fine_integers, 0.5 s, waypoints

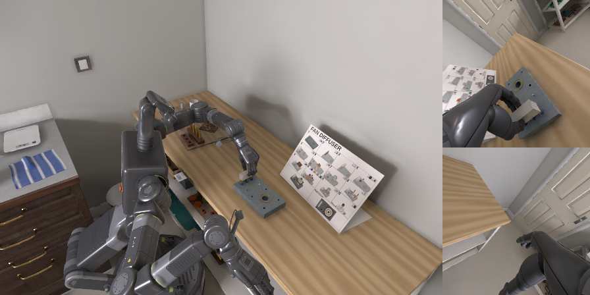R 301 -604 183, 0 0 -100, 70 -71 0, 96, tips 15 -12 123, 21 106 124, 4 106 125, -13 107 122, -28 104 102. L 506 -35 97, 11 4 -99, -31 95 0, 19, tips 15 -28 124, 23 -61 125, 6 -61 125, -10 -43 56, -22 -42 51. Base. Camera 90 -1040 1033, 22 78 -59, 96 -28 -1
30054,-60354,18255,29084,11859,22,9600,1498,-1204,12306,2111,10565,12424,397,10633,12532,-1253,10669,12162,-2813,10437,10222,50637,-3495,9734,-4810,29878,274,1853,1520,-2752,12403,2305,-6122,12543,616,-6089,12530,-977,-4298,5611,-2200,-4164,5068,0,0,0

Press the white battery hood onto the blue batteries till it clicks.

30042,-60385,18230,29092,11858,25,9600,1492,-1200,12307,2112,10562,12425,393,10631,12533,-1256,10666,12164,-2816,10434,10224,50539,-3354,9680,-4813,29875,273,380,1641,-4834,11722,2159,-5060,12195,523,-5047,12082,-986,-4318,5607,-2143,-4181,5129,3,16,1
